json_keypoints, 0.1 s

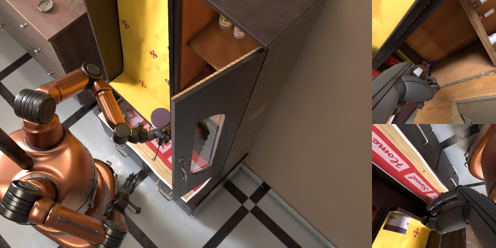R 362 43 596, 52 85 12, -26 29 -92, 13, tips 12 27 104, 18 52 105, 3 52 105, -11 53 103. L 531 136 836, 86 -51 2, -46 -74 49, 0, tips 18 -53 89, 19 -33 58, 4 -30 57, -7 -22 68. Camera 537 -463 2425, 3 39 -92, 100 -1 3
{"right": {"points": [299.2, -58.6, 581.7, 365.9, 38.2, 610.6, 357.3, 47.6, 580.4], "thumb": [12.3, 26.8, 104.3], "index": [17.7, 52.2, 105.3], "middle": [3.4, 52.3, 105.5], "ring": [-10.5, 53.0, 102.5]}, "left": {"points": [428.5, 197.2, 833.2, 526.9, 128.2, 840.8, 536.1, 143.1, 831.1], "thumb": [18.2, -53.0, 88.9], "index": [18.8, -32.7, 58.3], "middle": [3.8, -29.9, 57.0], "ring": [-6.9, -21.8, 67.6]}}

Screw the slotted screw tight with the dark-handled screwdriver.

{"right": {"points": [299.1, -58.7, 581.7, 365.8, 38.2, 610.6, 357.2, 47.6, 580.4], "thumb": [12.2, 26.5, 104.6], "index": [17.6, 51.8, 105.5], "ring": [-10.5, 53.0, 102.6]}, "left": {"points": [432.0, 201.5, 838.3, 535.0, 149.5, 872.6, 543.8, 162.5, 860.2], "thumb": [24.1, -69.6, 73.3], "index": [18.9, -32.6, 50.9], "middle": [3.1, -32.3, 52.6], "ring": [-6.8, -21.3, 67.0]}}
